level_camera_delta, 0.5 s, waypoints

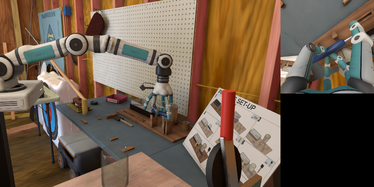R 108 369 1016, -3 100 -4, 79 5 61, 17, tips 0 -17 144, 89 -29 145, 9 13 145, -9 13 144, -89 -29 146. Base. Camera 480, 0 26 96, 100 -2 0

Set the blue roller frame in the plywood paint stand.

R499520500501500503486t500522485i500500500m491483488r507483489l500500500 B500500500
